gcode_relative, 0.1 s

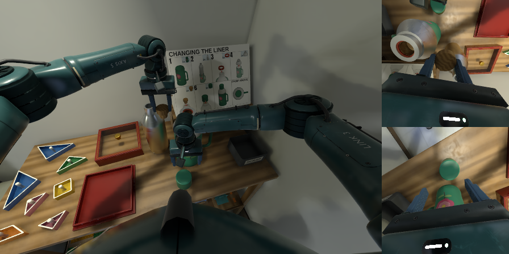R 426 -8 165, 0 -1 -100, -1 100 -1, 90. L 563 77 338, -1 0 -100, 0 100 0, 47. Base. Camera 111 -5 679, 71 -4 -71, -6 -100 0

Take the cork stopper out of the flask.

T1 G91 G1 X4.9 Y-6.9 Z21.1
T2 G91 G1 X-8.9 Y9.2 Z-20.4 A0.0 B0.0 C0.0 S35.4
